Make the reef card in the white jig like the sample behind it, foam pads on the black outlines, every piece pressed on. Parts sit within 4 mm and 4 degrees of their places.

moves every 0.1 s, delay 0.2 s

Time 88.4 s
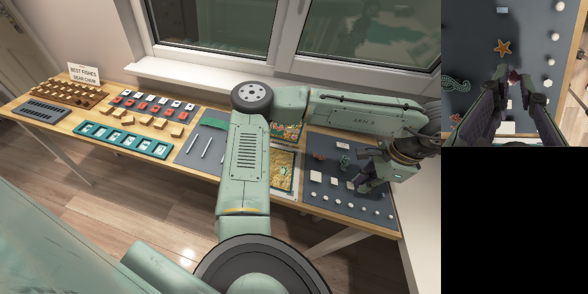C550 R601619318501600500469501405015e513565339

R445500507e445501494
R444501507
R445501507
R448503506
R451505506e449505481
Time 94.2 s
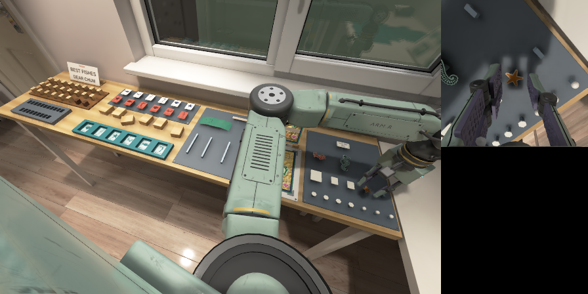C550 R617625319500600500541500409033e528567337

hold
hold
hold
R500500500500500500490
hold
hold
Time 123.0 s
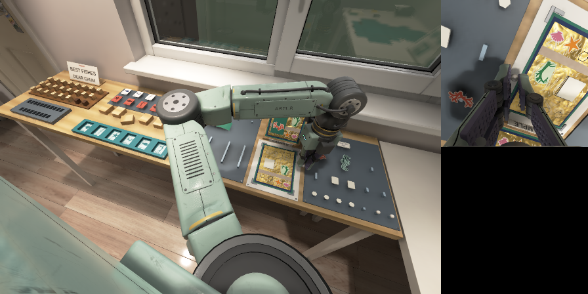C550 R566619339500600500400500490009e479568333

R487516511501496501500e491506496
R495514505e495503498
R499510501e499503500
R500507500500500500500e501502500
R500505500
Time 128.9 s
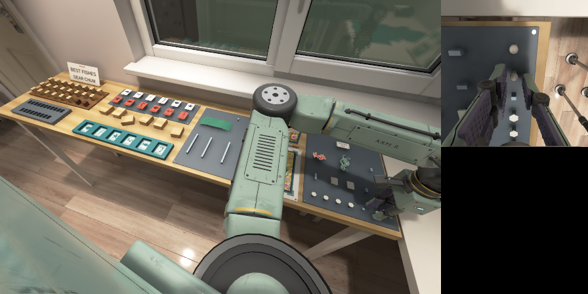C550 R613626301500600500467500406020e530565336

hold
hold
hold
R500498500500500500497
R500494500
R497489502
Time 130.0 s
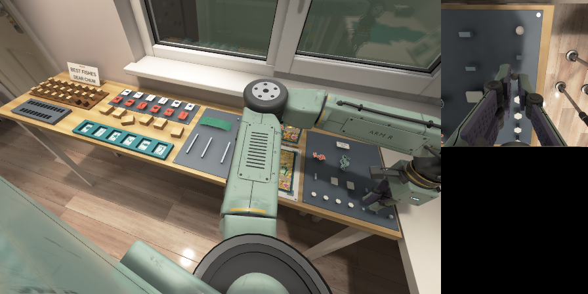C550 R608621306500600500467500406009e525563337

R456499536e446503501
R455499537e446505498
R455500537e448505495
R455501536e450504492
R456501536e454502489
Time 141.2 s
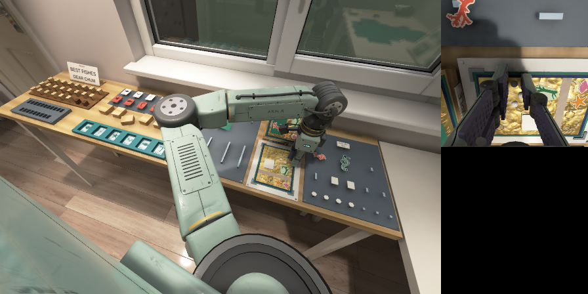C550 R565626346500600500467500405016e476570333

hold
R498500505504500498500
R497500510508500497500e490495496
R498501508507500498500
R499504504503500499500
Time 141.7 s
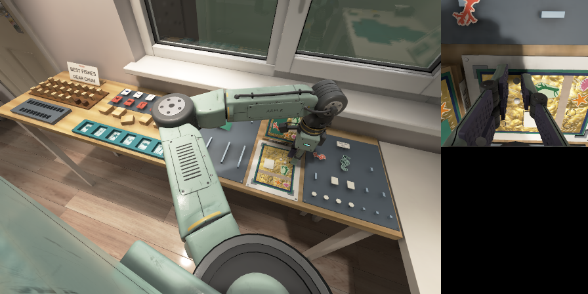C550 R565626348502600506468506406016e474570332

R500507501
R500507500
R500506499
hold
hold
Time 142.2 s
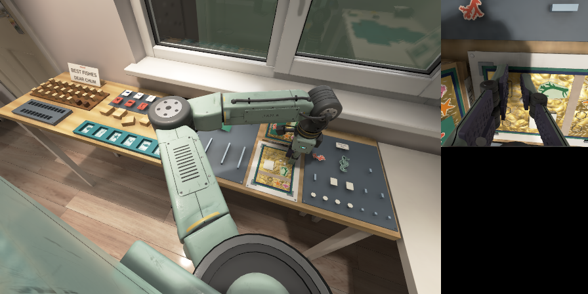C550 R565628349503600508468509406016e474571332

hold
hold
R501498501
R501492500
R502486494
R503483485499500500505
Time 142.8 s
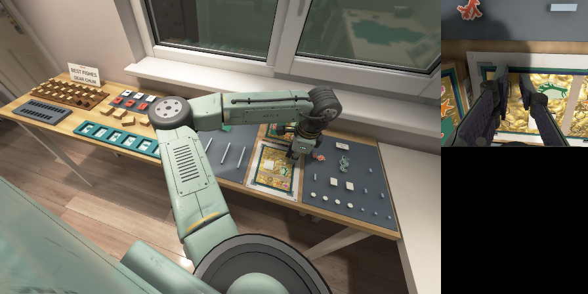C550 R564628349503600508468508406016e473571332

R505486474498500501500
R508490466497500501500e509492503
R509494458497500501500e512494504
R510497454497500501500e515497505
R510501456496500501500e515498505
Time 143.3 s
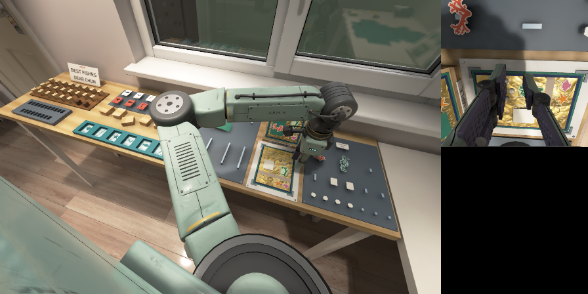C550 R567621337502600505468506406021e477567333

R508504461496500501500
R506507470497500501500
R505510480
R503511490
R501511496
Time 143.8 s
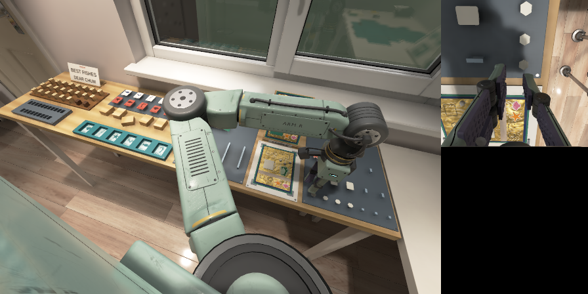C550 R571622318500600501467501405021e483566335

R500509500
R500506501
R500503500
R500501500
hold
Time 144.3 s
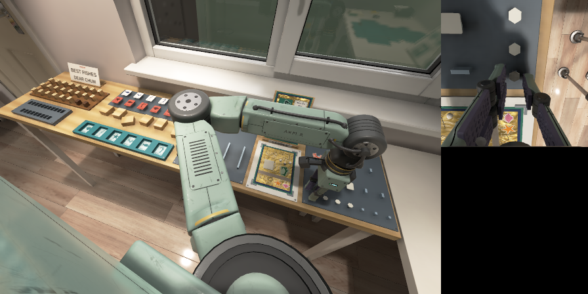C550 R572627315500600500468500405021e484569335

hold
R500500500500500500490
hold
hold
hold
hold
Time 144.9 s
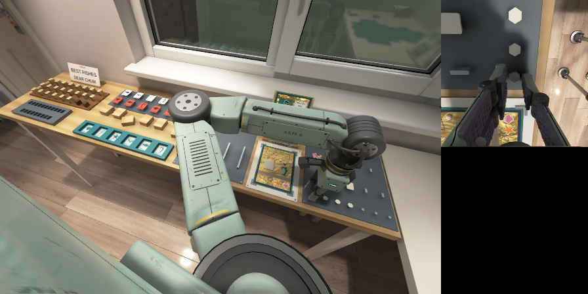C550 R572627315500600500468500405016e484569335

hold
R500498500
R500494500
R496489501
R491487504
R482487509
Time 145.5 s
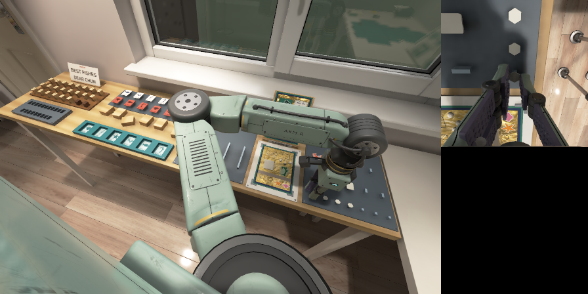C550 R571625315500600500468500405013e483568335

R472491514e469495488
R465494518
R459497521
R459501520
R461505519e462505477
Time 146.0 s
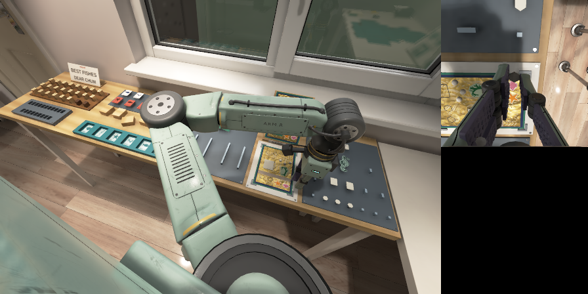C550 R557620323501600500468500405013e467568328

R468510516
R477515512
R487516506
R495513503
R499510500
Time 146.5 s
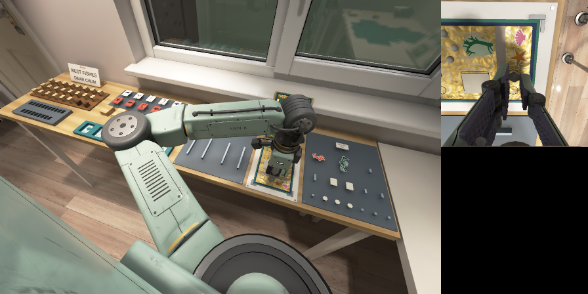C550 R542626330501600500468500405013e453572319

R500507500
R500504500
hold
hold
hold
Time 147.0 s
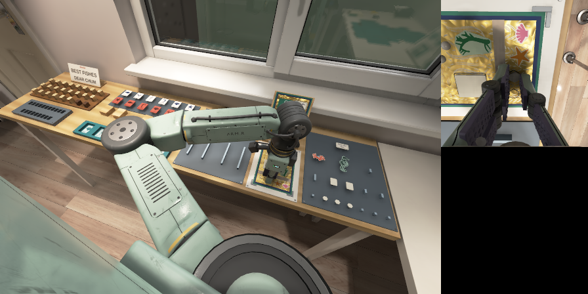C550 R541629330500600500468500405013e452575319

R501500500500500500508
hold
R500500500
hold
R500499500
R500496500
R500495500
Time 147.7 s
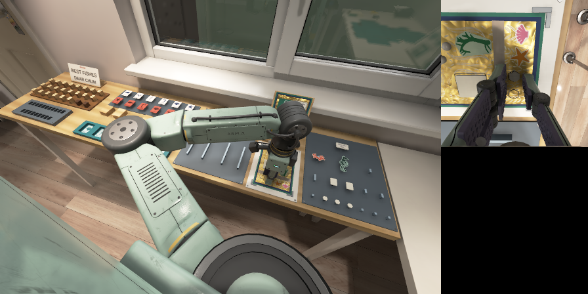C550 R542629330500600500468500405021e452574319

hold
hold
hold
R505500505504500499500
R509499509508500497500
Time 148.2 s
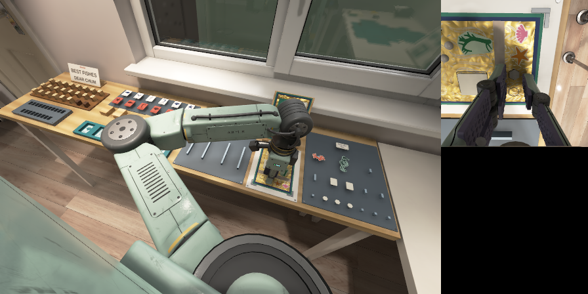C550 R542628330500600500468500405021e452574319

R507501506
R502503502503500499500
R500506500
R500506500
R500505500
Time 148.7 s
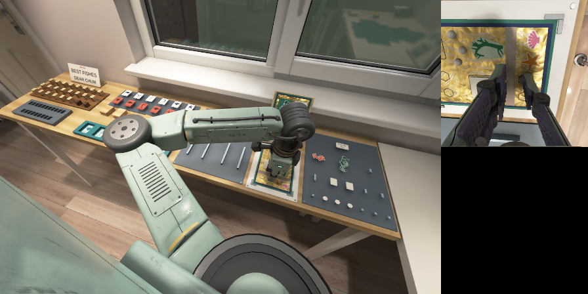C550 R544629332503600508468509406021e453574319

hold
hold
hold
hold
R500498501
R501492501
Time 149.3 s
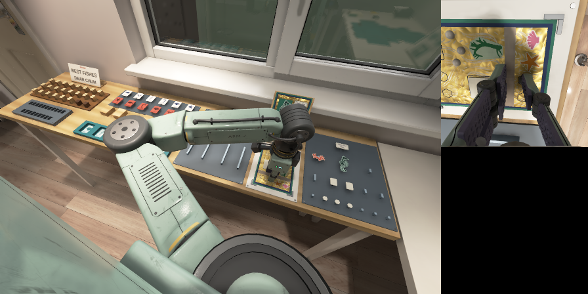C550 R544629332503600508468509406021e453575319

R506485498500500500500e506489504
R512482493499500500500e513488509
R521485488e520488514
R528491484498500501500
R535494480497500501500
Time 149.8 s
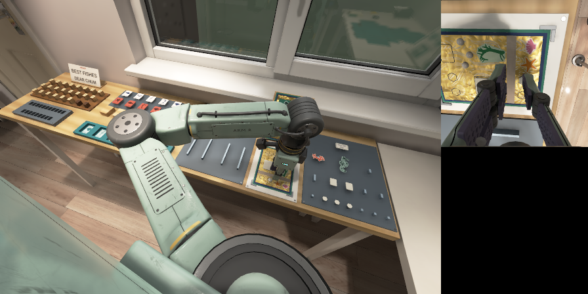C550 R547624331503600507468508406021e455572321

R539496479497500501500
R541499477497500501500e546493521
R540501478
R536502479498500500500
R532504482497501500500
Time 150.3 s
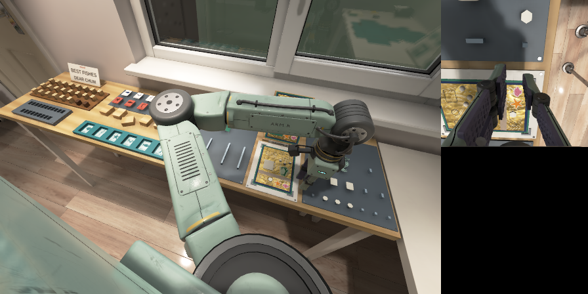C550 R567620320500600503468503405021e475567332

R524507487
R516510491499500500500
R509511495
R503512498
R500509500
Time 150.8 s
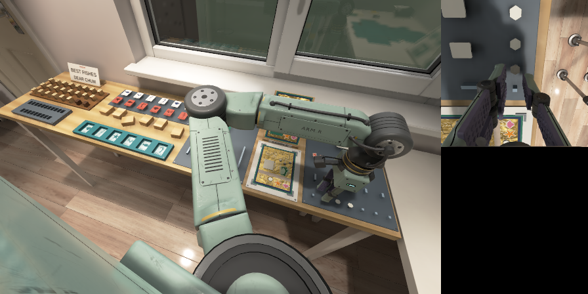C550 R580624313500600500467500406021e493567337

R499505501e497501500
R500503500e498497500
R500501500e499499500
hold
hold
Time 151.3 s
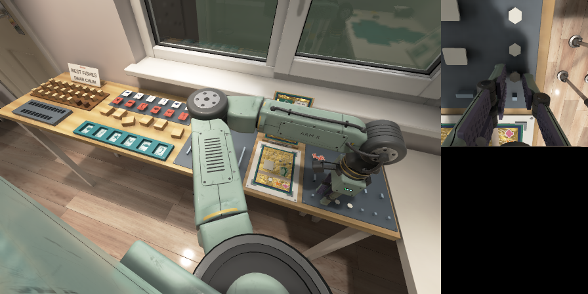C550 R580628312500600500467500406021e494569338

hold
R500500500500500500490
hold
hold
hold
R500499500
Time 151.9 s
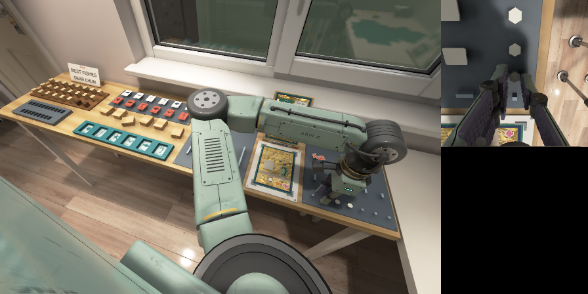C550 R580627312500600500467500406013e494570338

R500496500
R499492501
R493488503
R485487507
R474489512
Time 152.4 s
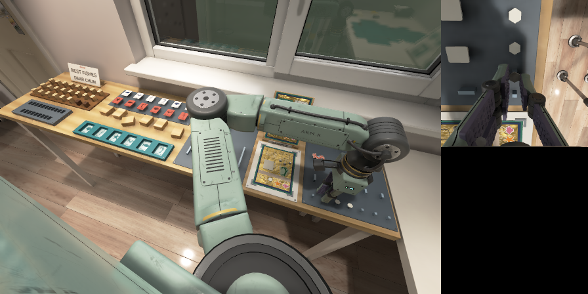C550 R579624313500600500467500406013e493568337

R464492516e458499489
R456495519e450499483
R451497522e445501478
R450500522e447507475
R451501522e452507473
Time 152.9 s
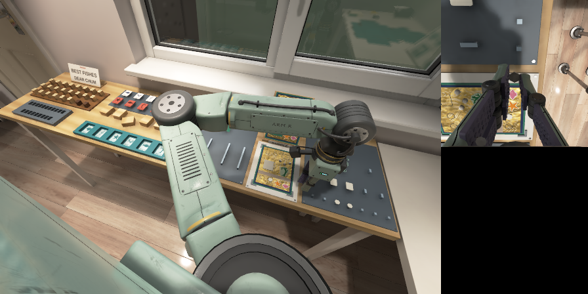C550 R563620320500600500467500406013e476567333

R454505520e456508472
R459508519e462508473
R469512514
R479515509
R490515504
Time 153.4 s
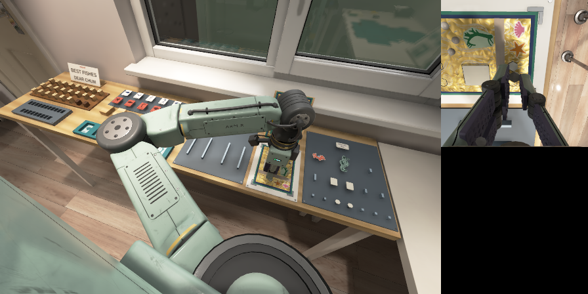C550 R539622331500600500467500406013e452571318

R497512502
R500508500
R501505500
hold
hold
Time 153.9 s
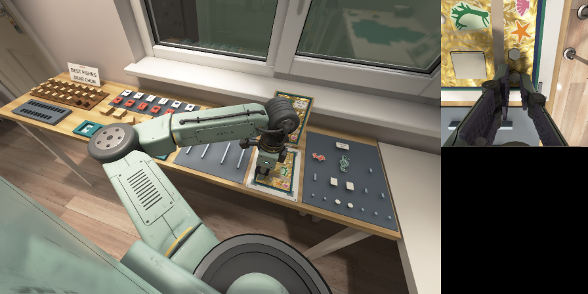C550 R535629332500600500467500406013e447576314

R500500500
hold
hold
R500500500500500500508
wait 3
R500499500
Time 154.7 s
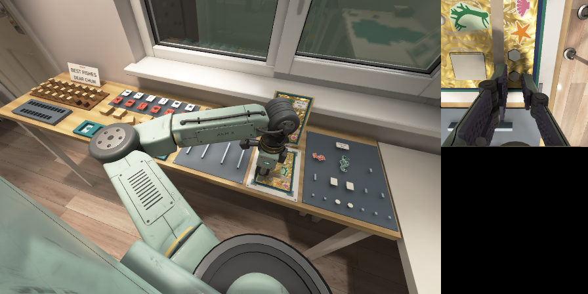C550 R535629332500600500467500406021e447576314

R500496500
R500495500
hold
hold
hold
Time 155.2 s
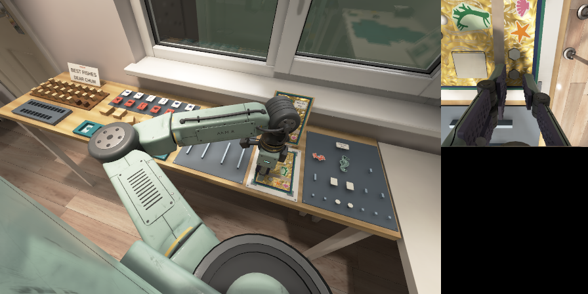C550 R535627332500600500467500406021e447575314

R505500505504500498500
R509500509508500497500
R507501507507500498500
R503503502503500499500
R500505500
R500506500
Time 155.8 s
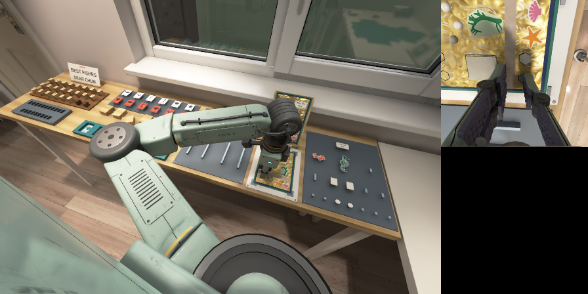C550 R537628335502600508467508406021e448575315

R500505500
hold
R500505501
hold
hold
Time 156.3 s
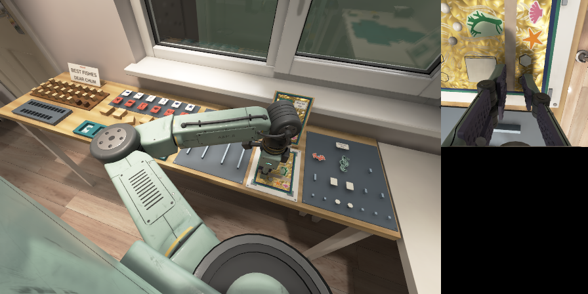C550 R538629335503600508467508406021e447576315

hold
hold
R500498501e498494499
R501492500e501491501
R506486497
R513483493
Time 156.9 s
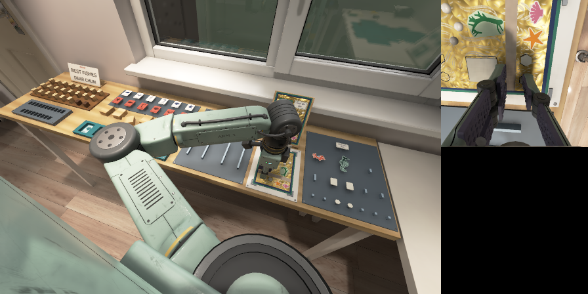C550 R538628335503600508467508406021e447576314

R524485488499500500500
R533489483498500501500
R540493480498500501500
R544497479498500501500e546491528
R547499477497500500500e549492526
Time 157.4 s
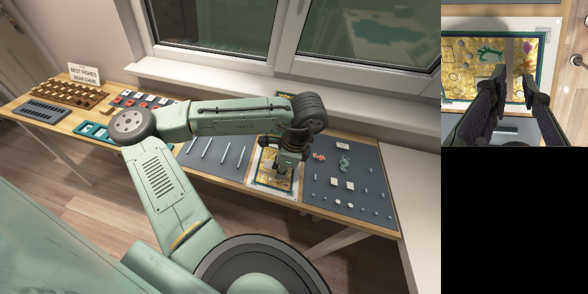C550 R549620329502600507467507406021e456571322

R546500477498500500500e550492522
R545500477498500500500
R544501478498500500500
R541503479498500500500
R536504481498500500500
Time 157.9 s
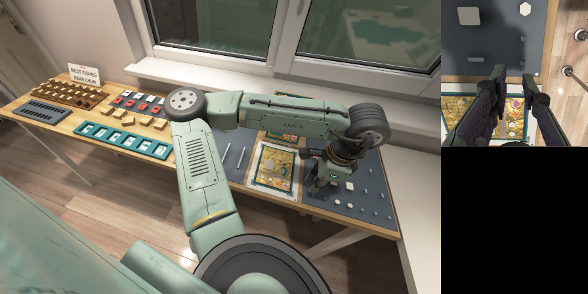C550 R573620317501600503468503405021e482567335

R528507486498500500500e533500504
R519510490
R510511495
R503510499
R500509501
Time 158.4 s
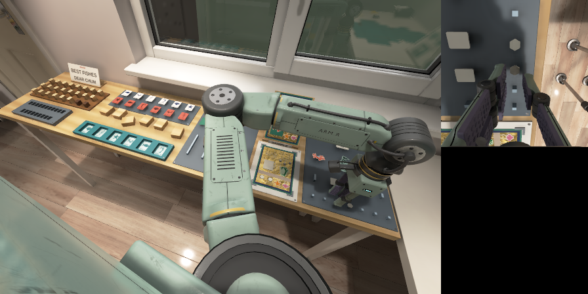C550 R588624310500600500467500405021e503568339

R499506500
R500503500
hold
hold
hold
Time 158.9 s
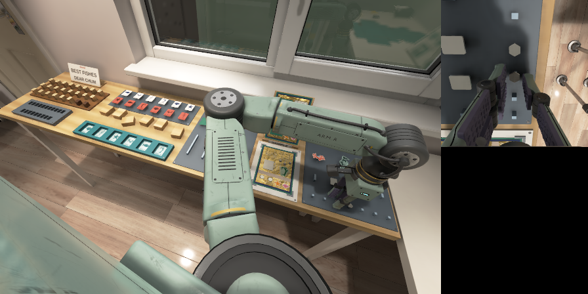C550 R589627310500600500468500405021e503570339

R500500500500500500490
hold
hold
hold
R500497500
R500493500
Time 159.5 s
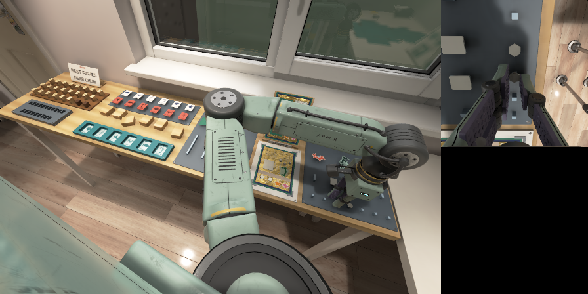C550 R589627310500600500467500405013e503570339

R497489503
R493487509
R486488518
R479491527
R473494534e465497494
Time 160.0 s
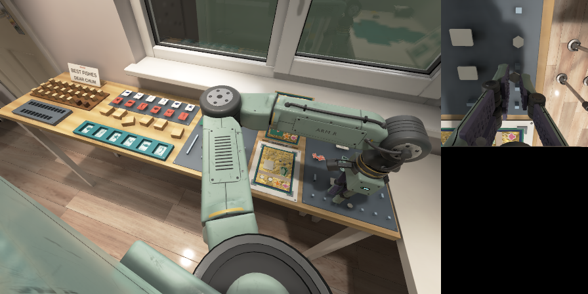C550 R586622313500600500467500405013e499568338

R468496540e461500492
R467498542e461500490
R467500542
R466501544
R466500544
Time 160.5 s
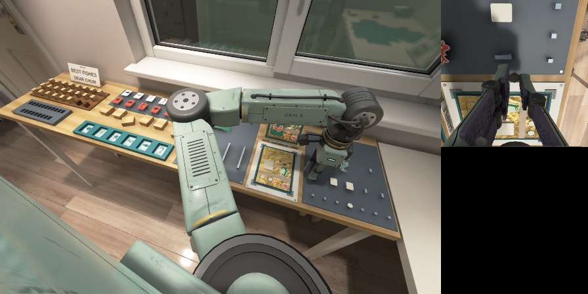C550 R572620331500600500468500405013e483567335

R468503540e476503490
R470506538e480502491
R477511530e485505493
R483516522e490507495
R490516512
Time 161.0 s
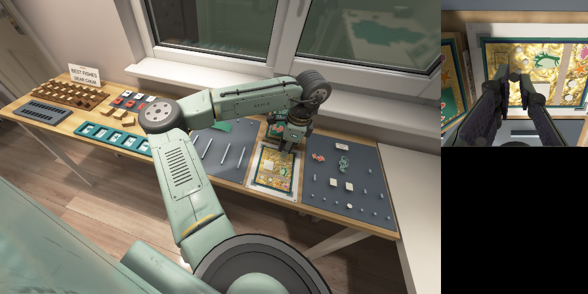C550 R553624354500600499468499405013e467572329

R495513506
R499510501
R501507500
R501504500
hold
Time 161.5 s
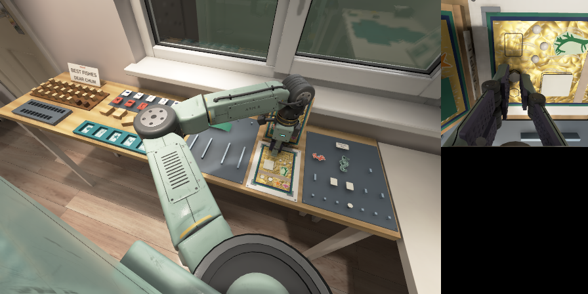C550 R551629357500600500467500405013e466574328

hold
hold
hold
R500500500500500500508
hold
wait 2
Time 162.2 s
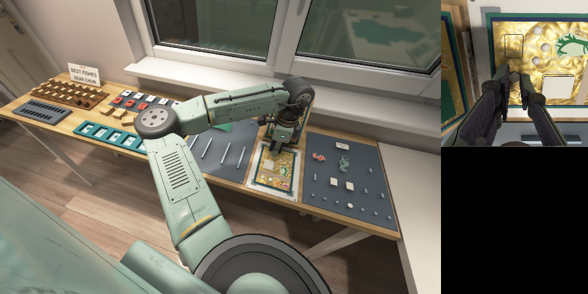C550 R551629357500600500468500405014e466574328

hold
R500497500
R500495500
R500495500
hold
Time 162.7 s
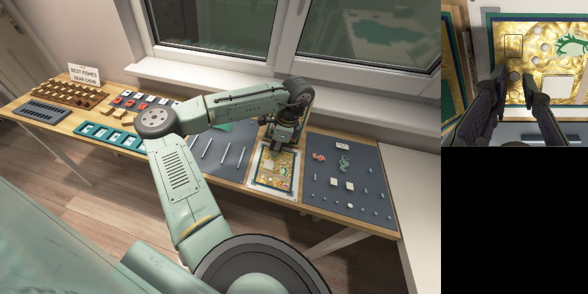C550 R551629357500600500468500405021e466574328

R500500500
hold
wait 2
R505500504505500498500
R509500508508500497500
R508501507507500498500
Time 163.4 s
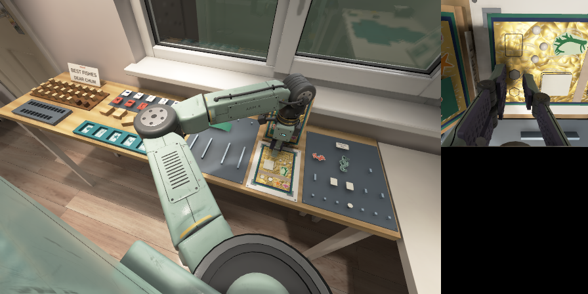C550 R551628357500600500468500405021e466574328

R503503503
R500505500
R499506500
R500506500
hold
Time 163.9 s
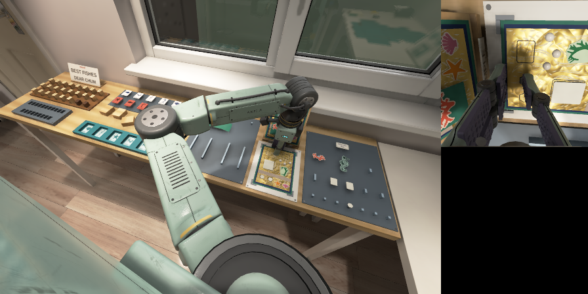C550 R554629360503600508468509406021e466574328

R500505501
hold
hold
R500498501
R501492500
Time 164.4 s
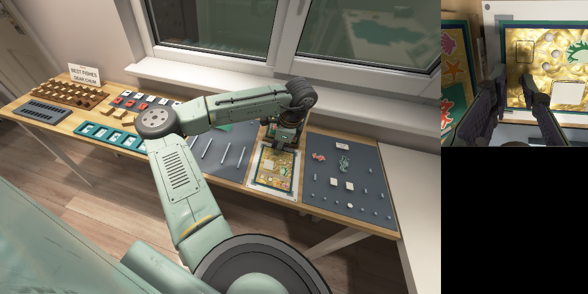C550 R554629360503600508468508406021e466575328

R504486495500497500500e503489501
R509482487499493500500
R517485478499488500500
R524489471499484500500
R530493464498481500500e526491511
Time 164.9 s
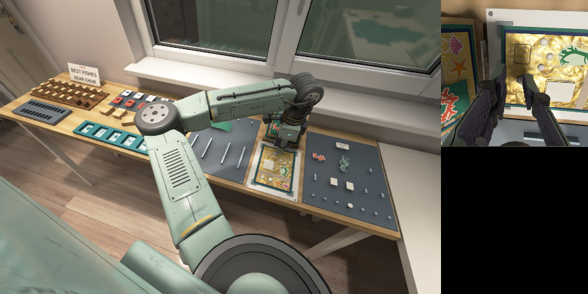C550 R555624357502600508472508404021e468571329

R532496461498479500500
R532499460498478500500
R532500459498477500500
R533500459498477500500e536496510
R533500460498477499500e536495508
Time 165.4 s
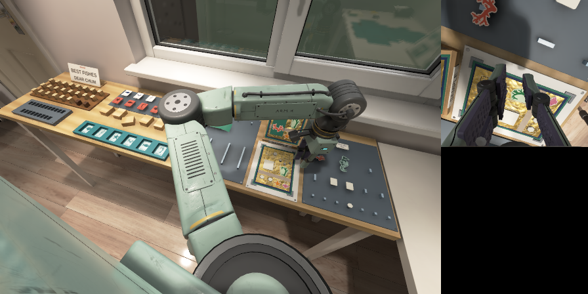C550 R571620339500600506506506400021e481568334

R532501460498477499500e538495506
R531501460497477499500e540497504
R530502462498479499500e538498503
R526504467498481499500e533498501
R520507475499486499500e526501500
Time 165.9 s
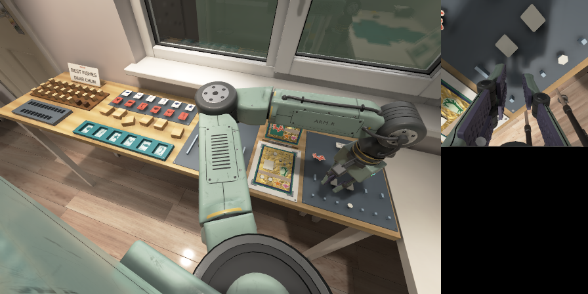C550 R589621315499600501550502413021e505565338

R514510483499490499500
R507511492
R502511497
R500509500
R499506501
